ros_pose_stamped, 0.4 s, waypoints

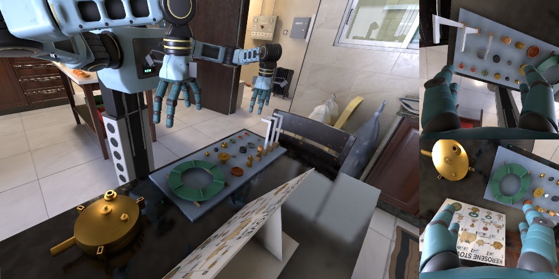R 438 -267 1114, 0 0 -100, 0 100 0, 112, tips 19 -65 131, 19 65 131, -19 65 131, -19 -65 131. L 537 194 1009, 0 0 -100, 0 -100 0, 112, tips 19 66 131, 19 -66 131, -19 -66 131, -19 66 131. Base. Camera 710 -635 1302, -38 77 -51, 88 47 5
right_pose: {position: {x: 0.4378, y: -0.2672, z: 1.1145}, orientation: {x: 0.001, y: -1.000, z: -0.001, w: 0.000}}
right_gripper: {position: 0.1117}
right_thumb: {thumb_x: 0.0186, thumb_y: -0.0646, thumb_z: 0.1313}
right_index: {index_x: 0.0186, index_y: 0.0647, index_z: 0.1313}
right_middle: {middle_x: -0.0186, middle_y: 0.0647, middle_z: 0.1313}
right_ring: {ring_x: -0.0186, ring_y: -0.0647, ring_z: 0.1313}
left_pose: {position: {x: 0.5367, y: 0.1936, z: 1.0088}, orientation: {x: -1.000, y: 0.000, z: 0.001, w: 0.000}}
left_gripper: {position: 0.1117}
left_thumb: {thumb_x: 0.0186, thumb_y: 0.0661, thumb_z: 0.1310}
left_index: {index_x: 0.0186, index_y: -0.0661, index_z: 0.1310}
left_middle: {middle_x: -0.0186, middle_y: -0.0661, middle_z: 0.1310}
left_ring: {ring_x: -0.0186, ring_y: 0.0662, ring_z: 0.1310}
base: {forward: 0.0000, left: 0.0000, turn_left: 0.000}

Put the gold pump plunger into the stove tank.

right_pose: {position: {x: 0.4698, y: -0.1803, z: 1.0984}, orientation: {x: 0.124, y: -0.985, z: -0.088, w: -0.078}}
right_gripper: {position: 0.0768}
right_thumb: {thumb_x: 0.0186, thumb_y: -0.0443, thumb_z: 0.1314}
right_index: {index_x: 0.0186, index_y: 0.0452, index_z: 0.1316}
right_middle: {middle_x: -0.0186, middle_y: 0.0452, middle_z: 0.1316}
right_ring: {ring_x: -0.0186, ring_y: -0.0453, ring_z: 0.1316}
left_pose: {position: {x: 0.5370, y: 0.1939, z: 1.0085}, orientation: {x: -1.000, y: 0.000, z: 0.001, w: 0.000}}
base: {forward: 0.0000, left: 0.0002, turn_left: 0.000}
